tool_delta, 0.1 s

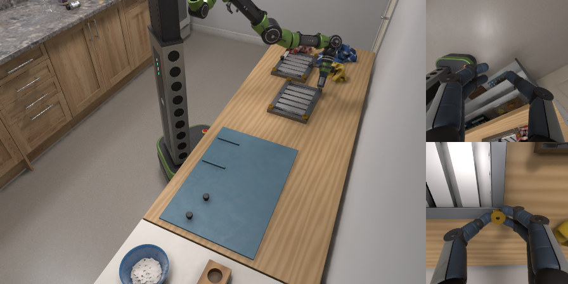R 589 998 1479, 1 100 2, 38 -2 92, 17, tips 0 -18 144, 12 16 146, -12 17 146. L 150 906 2305, 0 100 0, 93 0 37, 30, tips 0 24 145, 12 -23 146, -12 -23 147. Base. Camera 1904, 0 69 72, 100 0 0

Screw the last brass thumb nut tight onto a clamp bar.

R500498498502501551486t500501500i500499500m500499500 L500501500500500500501t500499500i500500500m500500500 B500500500
